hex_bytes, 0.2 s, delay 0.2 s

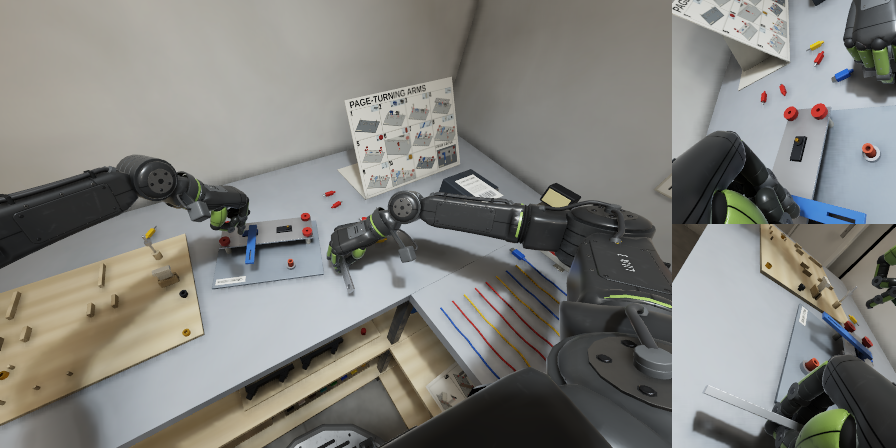R 14 549 388, -15 99 2, -98 -15 -10, 0, tips 15 50 120, 23 52 125, 4 47 122, -10 43 56, -22 42 50. L -219 450 418, -1 100 0, -64 -1 -76, 0, tips 21 -44 80, 17 -47 124, 6 -43 74, -10 -40 67, -22 -39 60. Base. Head -23 46. Camera 576, 0 72 70, 100 0 0

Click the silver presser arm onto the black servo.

8087F881D7817F17FCFFF800800800800800800800800800800800800800800800800800800800800800FFF800800800800800800800800800800800800800800800800800800800800
